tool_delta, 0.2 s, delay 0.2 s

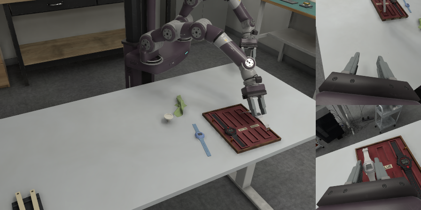R 454 780 1104, 19 71 -67, -96 0 -28, 36. L 522 757 1592, -5 71 -70, -100 -1 7, 52. Base. Camera 869, 0 56 83, 100 -1 0

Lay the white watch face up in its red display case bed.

R474497530500501500498 L500501499500500500500 B500500500
